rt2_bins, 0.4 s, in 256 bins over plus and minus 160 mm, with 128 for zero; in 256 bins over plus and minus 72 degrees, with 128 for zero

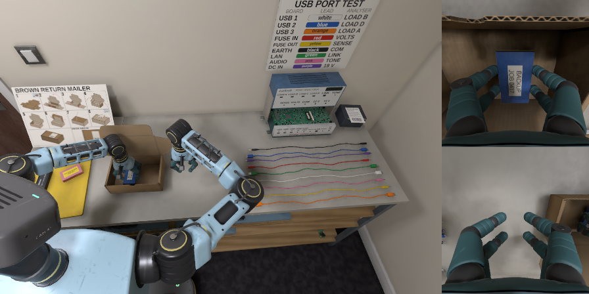R 471 -232 1009, 0 0 -100, 0 100 0, 26, tips 19 -21 131, 19 21 131, -19 21 131, -19 -21 131. L 522 31 886, -1 0 -100, 2 100 0, 48, tips 19 32 131, 19 -33 131, -19 -33 131, -19 32 131. Base. Camera -60 -315 1849, 59 -7 -80, -8 -100 3

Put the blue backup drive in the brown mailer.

0 128 128 128 128 128 128 196 128 128 128 128 128 128 128 128 128 128 128 128 128 128 121 128 128 128 179 128 128 128 128 128 128 128 128 128 128 128 128 128 128 128
